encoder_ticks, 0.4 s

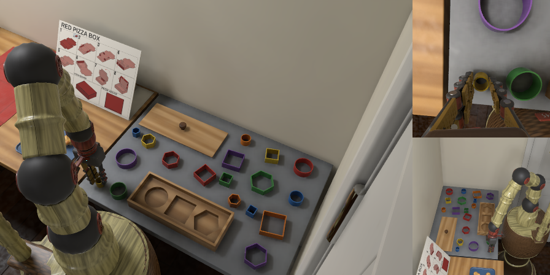R joints -31 1 43 119 0 17 31, 333 181 39, -1 0 -100, 0 -100 0, 29. Torso joints 264. Base. Camera -272 -452 1253, 59 21 -78, 34 -94 0
1698,2057,2540,3399,2050,2246,2398,29,264,0,0,2048

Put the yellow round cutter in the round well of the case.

1708,2002,2502,3430,2050,2306,2388,24,264,0,0,2048
